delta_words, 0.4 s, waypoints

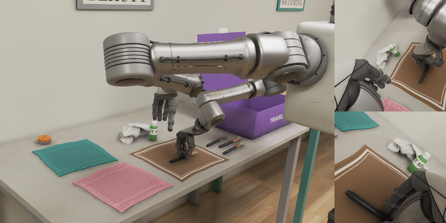R 113 647 1425, 0 100 0, -71 0 71, 11, tips 16 37 134, 25 64 135, 6 65 135, -12 63 131. L 29 435 1216, 2 100 -5, 28 -5 -96, 104, tips 9 10 133, 25 -112 135, 7 -113 135, -11 -113 131. Base. Camera 667, 2 31 95, 100 -7 0

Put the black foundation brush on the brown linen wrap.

R right 0 open 2t500498500i500501500m500501500r500501500 L right 0 B500500500
